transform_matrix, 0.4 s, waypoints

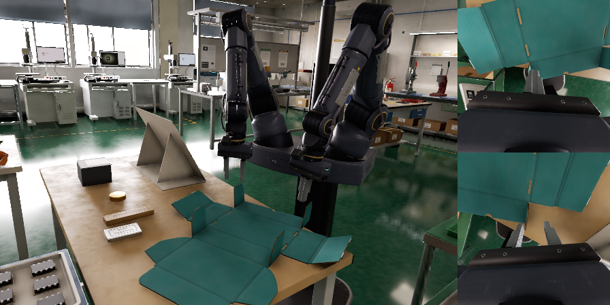R 370 -137 904, 0 1 -100, 29 -96 -1, 43. L 396 119 907, 5 -9 -99, -27 -96 7, 0. Base. Camera 1269 408 1290, -81 -52 -28, -55 84 4
right matrix: 0.957 0.290 -0.003 0.370 0.290 -0.957 0.014 -0.137 0.001 -0.015 -1.000 0.904; gripper: 0.043
left matrix: 0.961 -0.272 0.047 0.396 -0.267 -0.960 -0.088 0.119 0.069 0.073 -0.995 0.907; gripper: 0.000
base: 0.000 0.000 0.000

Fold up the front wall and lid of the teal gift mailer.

right matrix: 0.824 0.566 -0.003 0.369 0.566 -0.824 0.016 -0.128 0.007 -0.014 -1.000 0.900; gripper: 0.096
left matrix: 0.829 -0.554 0.078 0.423 -0.536 -0.827 -0.170 0.079 0.159 0.100 -0.982 0.902; gripper: 0.040
